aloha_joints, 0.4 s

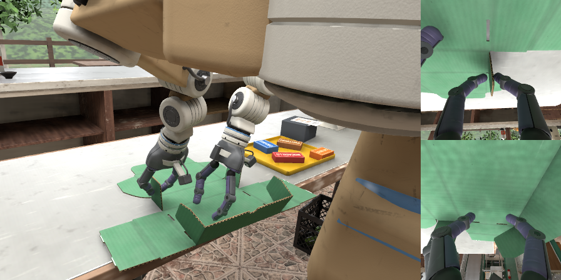R joints 90 0 -112 74 -43 8 -7, 418 42 838, 3 42 -91, -100 8 1, 57, tips 0 -38 146, 0 36 147. L joints 93 3 -116 75 -57 -18 72, 532 102 848, 46 0 -89, 2 100 1, 11, tips 0 13 146, 0 -14 146. Torso joints 495. Base. Camera -18 402 1183, 73 -60 -32, -63 -78 4
[1.628, 0.048, -2.028, 1.304, -1.000, -0.311, 1.249, 0.08, 0.000, 0.013, 0.146, 0.000, -0.014, 0.146, 1.563, 0.001, -1.959, 1.297, -0.754, 0.142, -0.123, 0.46, 0.000, -0.038, 0.146, 0.000, 0.036, 0.147, 0.495, 0.000, 0.000, 0.000]

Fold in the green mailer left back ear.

[1.645, -0.031, -2.023, 1.014, -1.062, 0.014, 1.040, 0.13, 0.000, 0.016, 0.146, 0.000, -0.016, 0.147, 1.514, -0.063, -1.980, 1.202, -0.730, 0.136, -0.144, 0.47, 0.000, -0.039, 0.146, 0.000, 0.038, 0.147, 0.495, 0.000, 0.000, 0.000]
